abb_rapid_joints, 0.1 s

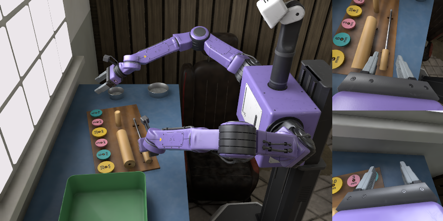R joints 117 50 50 79 58 39 29, 742 -387 939, 80 -11 -59, 4 -97 23, 68. L joints 126 27 41 104 -3 -27 119, 519 2 882, 14 -70 -71, -98 -19 0, 50. Torso joints 644. Base. Camera 525 987 1734, -6 -82 -57, -100 7 0
T_ROB_R: MoveAbsJ [117.1,49.9,49.9,79.1,57.7,38.8,29.1], vmax, fine, tool0;
T_ROB_R: g_MoveTo 68.0;
T_ROB_L: MoveAbsJ [126.5,27.5,40.7,103.8,-2.6,-26.9,119.1], vmax, fine, tool0;
T_ROB_L: g_MoveTo 50.5;
Set_torso [643.7];
Set_base [0.0,0.0,0.0];

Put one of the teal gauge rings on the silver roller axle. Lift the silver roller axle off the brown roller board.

T_ROB_R: MoveAbsJ [109.7,55.1,53.9,83.7,59.2,24.4,35.1], vmax, fine, tool0;
